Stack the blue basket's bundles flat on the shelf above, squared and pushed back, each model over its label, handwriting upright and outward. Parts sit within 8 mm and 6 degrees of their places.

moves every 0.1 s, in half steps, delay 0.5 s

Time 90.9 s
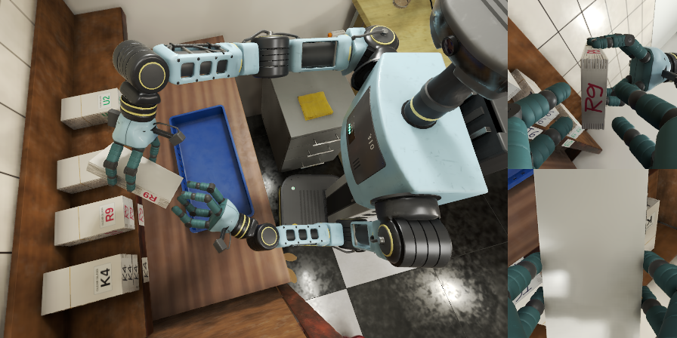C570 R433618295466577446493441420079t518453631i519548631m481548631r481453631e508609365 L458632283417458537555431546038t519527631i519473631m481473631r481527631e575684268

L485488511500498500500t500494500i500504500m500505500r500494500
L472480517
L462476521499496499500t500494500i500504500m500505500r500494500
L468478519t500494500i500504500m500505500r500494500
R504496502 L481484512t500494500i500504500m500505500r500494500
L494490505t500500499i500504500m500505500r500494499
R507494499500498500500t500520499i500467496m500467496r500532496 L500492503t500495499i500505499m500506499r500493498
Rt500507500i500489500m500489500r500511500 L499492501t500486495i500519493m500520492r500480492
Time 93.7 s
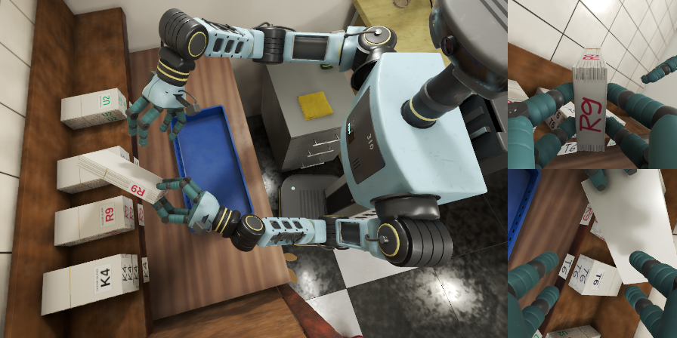C570 R442621323450569447442428461055t519466631i519537631m481536631r481462631e512632399 L444628285409479537542468585020t518516630i519480631m481480631r481517631e556682268

R540576654443608457500t500502500i500496499m500496499r500505499 L452508490385462500500
R538572656443608457500t500499500i500500501m500500501r500501500 L454508491385462500500
R536568650446602460500t500497501i500503501m500503501 L454510491387462502500
R530556626456586467500 L455514493388462503500
R524542596468566475500 L456520494392464502500e465478486
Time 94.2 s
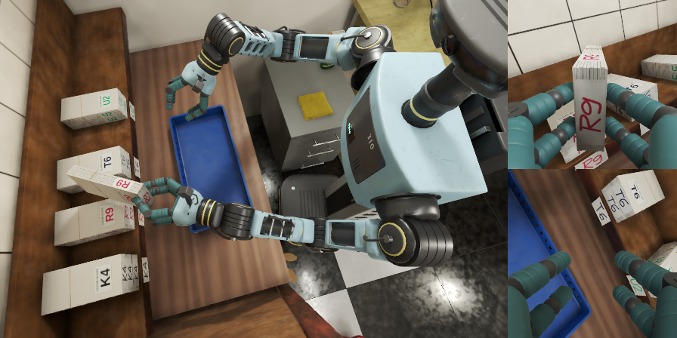C570 R449637352436567462423450540036t519475631i519527631m481527631r481473631e529648417 L434631282402502518517540590020t518516630i519480631m481480631r481517631e546678267

R515524557482540484500 L466532496408470501500t500479490m500536479
R509512527492522491500 L477540496429478500500
L487536495458486501500
L497524497479494501500
hold
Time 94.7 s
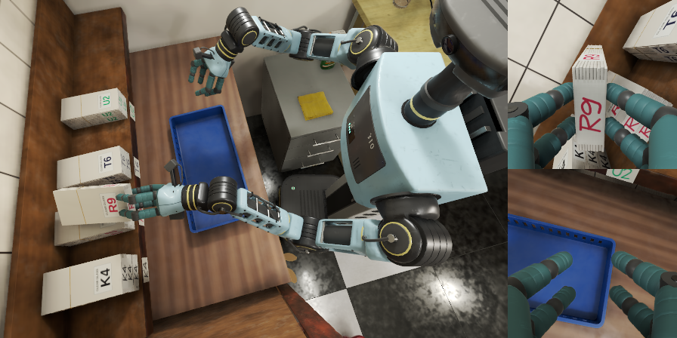C570 R455651381436574480462492592034t519475631i519525631m481525631r481475631e544655425 L424633280401504487499593538020t518516630i519480631m481480631r481517631e538673265

R503498500500500500500
L501500499
R501498499
hold
hold
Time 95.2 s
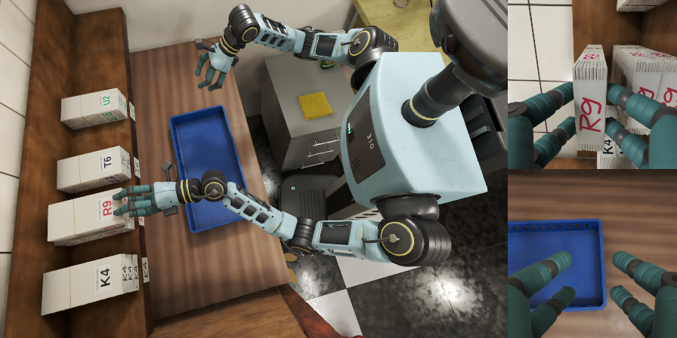C570 R457653386438577484474499597034t519475631i519525631m481525631r481475631e546655426 L419639279403497474497600499020t519516630i519480631m481480631r481517631e536673264

hold
L503498497
R504498496 L503498494
R503498494 L504498493
hold
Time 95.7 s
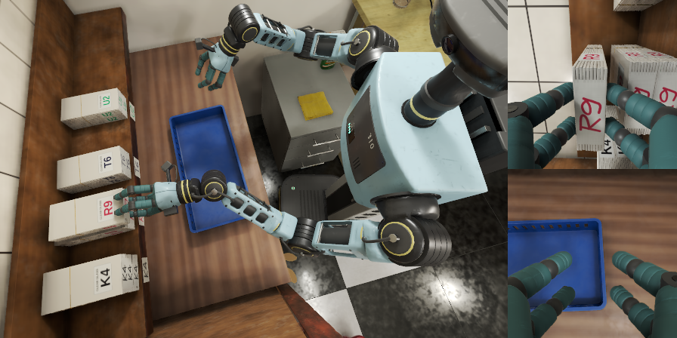C570 R457653387438577484474499597034t519475631i519525631m481525631r481475631e546655426 L419640279403497475497600499020t519516630i519480631m481480631r481517631e536673264

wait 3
Rt500490500i500510500m500511500r500489501 L501504499
Rt500479500i500521500m500521500r500479501 L501512499499500501500
Rr500481500 L503524497
Rt500489499 L503530497497500500500t500484494i499528487m499529486r499474487
L504526499t500494499i500510497m500510497r500491497
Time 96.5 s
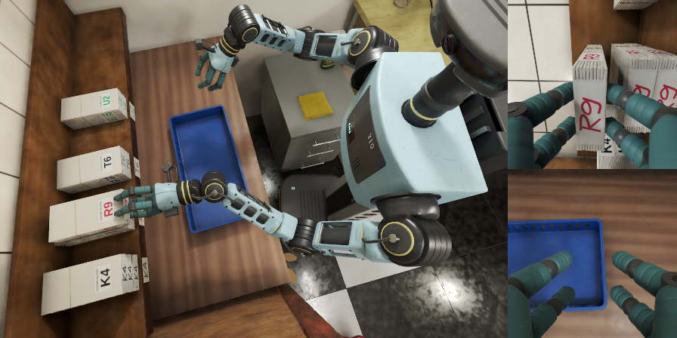C570 R457653386438577484474499597034t519475631i519525631m481525631r481475631e545655426 L419640278403497475497600499020t519516630i519480631m481480631r481517631e536673263

L504516499t500501500i500499500m500499500r500501500
L504508499t500503500i500497500m500497500r500503500
L507502499t500505500i500495500m500495500r500504500
L518500502t500508500i500493500m500493500r500508500
L530498505t500507500i500496500m500496500r500508500
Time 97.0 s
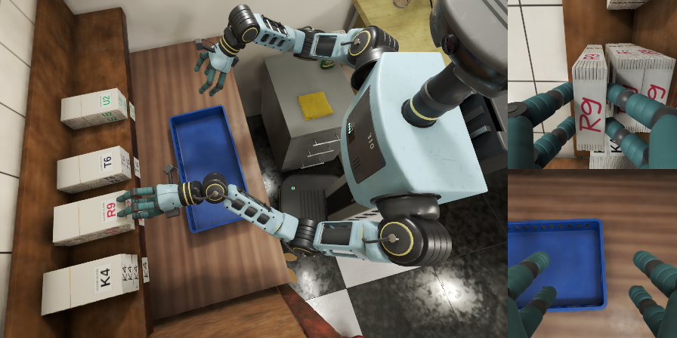C570 R457653386438577484474499597075t519454631i519545631m481545631r481455631e545655426 L419644278403497475497600498021t519517631i519480631m481480631r481518631e538674263

L537490507501500499500r500505500
L535482505503500497500
L524464505504500496500
L513456502504500496500
L499460499
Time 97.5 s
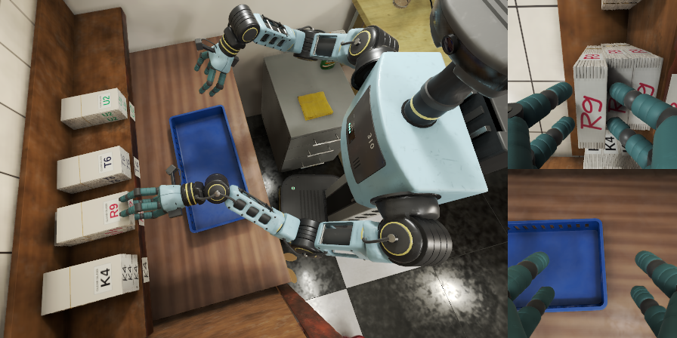C570 R457653386438577484474499597076t519454631i519546631m481546631r481455631e545655426 L421645279403497475497600497037t519525631i519473631m481473631r481525631e540675263

L489474494
L476486492
L466494487
L464498487
L468498489
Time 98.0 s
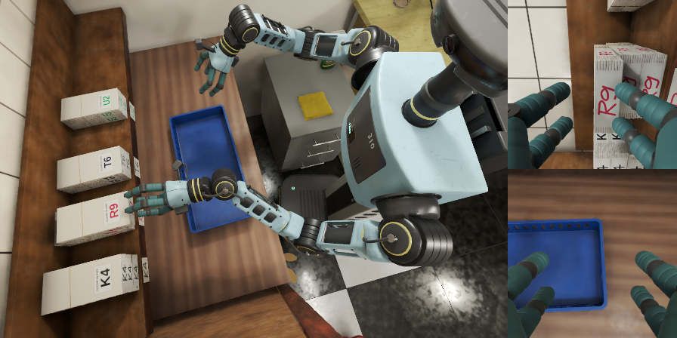C570 R457653386438577484474499597076t519454631i519546631m481546631r481455631e545655426 L425640280403500475500600499038t519527631i519473631m481473631r481527631e540675264

L479498492
L493498496
L518494502
L546492512
L580494530500504500500e544528497
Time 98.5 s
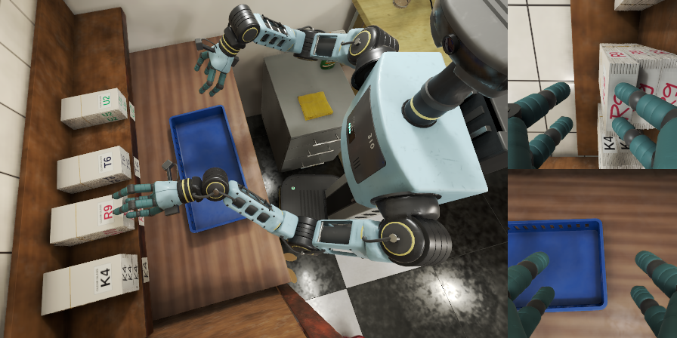C570 R457653386438577484474499597076t519454631i519546631m481546631r481455631e545655426 L419638279403500475500600500038t519527631i519473631m481473631r481527631e535672265

L606498549500510500500t500506500i500494500m500493500r500506500e561536498
L622508575500518500500t500518500i500482500m500481500r500518500e577542497
L630520598500526500500t500518500i500482500r500518500e585540497
L630530614500532500500t500512500i500487500
L632534621501536501500
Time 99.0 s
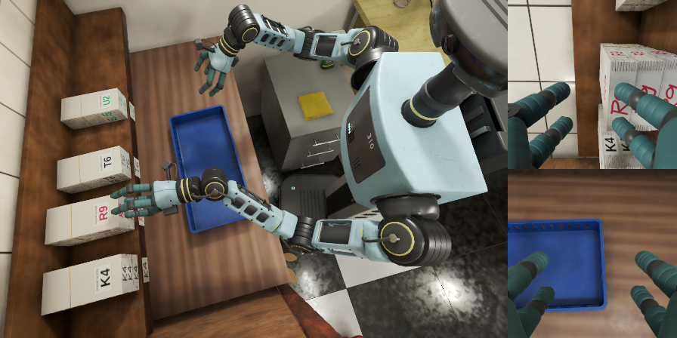C570 R457653386438577484474499597076t519454631i519546631m481546631r481455631e545655426 L423637280403500475500600500038t519527631i519473631m481473631r481527631e538674265

L626534618501536501500
L616530607501532501500
L590522582500526500500
L562516555500518500500
L533508529
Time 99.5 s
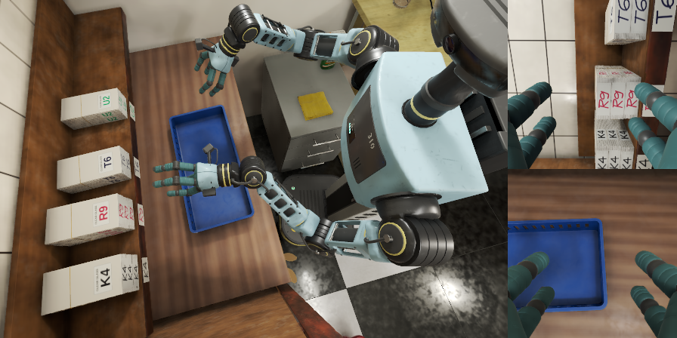C570 R457653386438577484474500597076t519454631i519546631m481546631r481455631e545655426 L448641299400500492500600500075t519546631i519455631m481455631r481545631e554681264

hold
hold
hold
hold
hold
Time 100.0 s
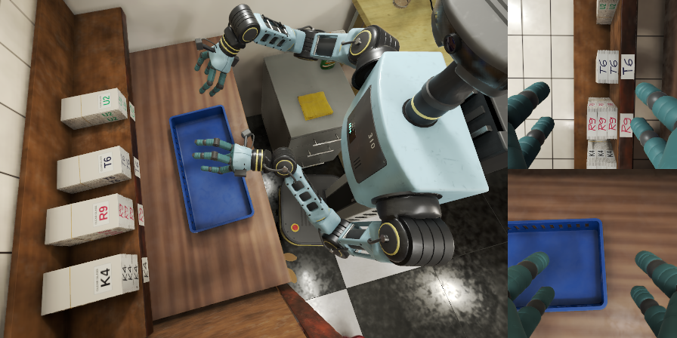C570 R457653386438577484474500597076t519454631i519546631m481546631r481455631e545655425 L464645316400500508500600500075t519546631i519454631m481455631r481546631e566684264

hold
hold
hold
hold
hold
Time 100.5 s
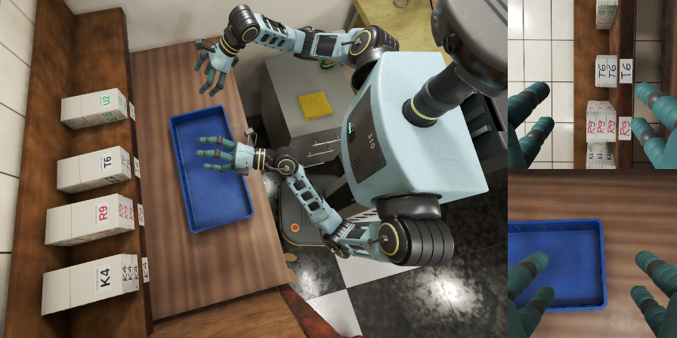C570 R457653386438577484474499597076t519454631i519546631m481546631r481455631e545655425 L465646316400500509500600500075t519546631i519454631m481455631r481546631e566684264

hold
hold
hold
hold
hold
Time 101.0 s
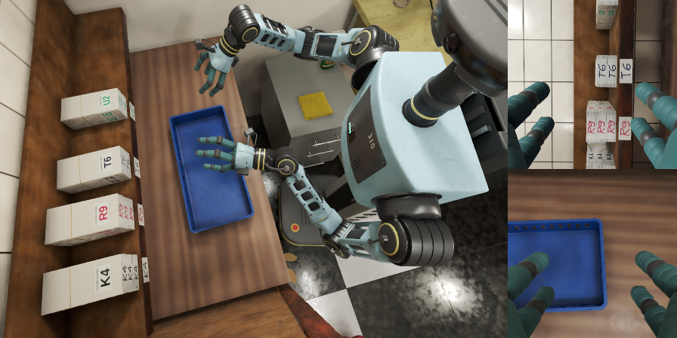C570 R457653386438577484474499597076t519454631i519546631m481546631r481455631e545655425 L465646316400500509500600500075t519546631i519454631m481455631r481546631e566684264

done
